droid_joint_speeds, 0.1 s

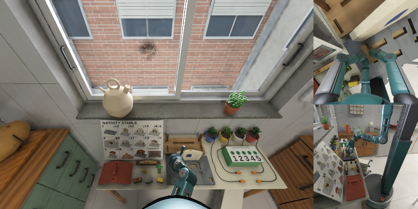R joints 5 -11 110 43 -63 107, 429 48 83, 34 4 -94, -53 -81 -23, 3, tips 0 -7 148, 14 8 153, -6 3 148. Torso joints 723. Base. Head 25 43. Camera 105 35 884, 66 31 -68, 42 -91 0

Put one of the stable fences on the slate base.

[0.02, 0.00, -0.06, 0.03, 0.03, -0.06, 0.87, 0.000, 0.000, 0.000, 0.000, 0.000, 0.000, 0.000, 0.000, 0.000, 0.000, 0.000, 0.000, 0.00, 0.00, 0.00]
